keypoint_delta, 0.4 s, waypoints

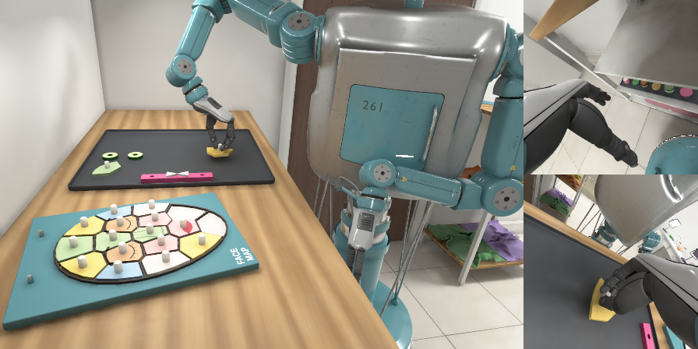R -99 337 920, 0 100 0, 97 0 -22, 4, tips 15 35 124, 24 54 126, 6 55 125. L 251 527 664, 4 99 14, 31 -14 94, 96, tips 15 12 123, 21 -106 124, 4 -106 125. Base. Camera 1181, 2 42 91, 100 -6 0

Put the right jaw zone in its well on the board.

R491470430502500499494500501t501506498i499497498m500498499 L499500500 B500500500
